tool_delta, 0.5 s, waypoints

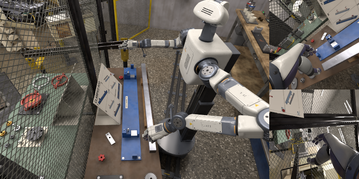R -104 713 1200, -83 42 37, -56 -50 -66, 62, tips 15 8 124, 24 85 126, 6 85 125, -10 40 66, -21 39 60. L 110 791 390, 0 100 0, 100 0 2, 61, tips 15 -9 124, 24 -85 126, 6 -85 125, -10 -40 66, -22 -39 60. Base. Camera 985, 0 72 69, 100 -1 0

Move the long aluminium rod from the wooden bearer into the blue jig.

R559368452562560538499t500500500i500500500m500499500r500500498l500500500 L501506556500500500501t500500500i500500500m500500500r500500499l500500501 B500500500
